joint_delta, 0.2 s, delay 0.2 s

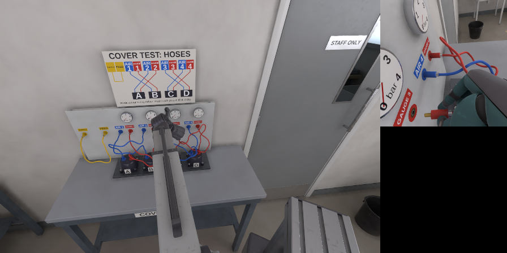R joints 51 94 109 149 69 -50, 423 -614 1075, 51 -50 -70, -86 -38 -34, 0, tips 10 41 119, 17 61 122, 7 33 70, -8 29 63, -17 29 66. Torso joints 699. Base. Head -64 35. Camera -9 90 1696, 35 -74 -58, -90 -43 0

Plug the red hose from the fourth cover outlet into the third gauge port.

R489502516479546545501t511532479i506463482m500500500r500500500l502501500
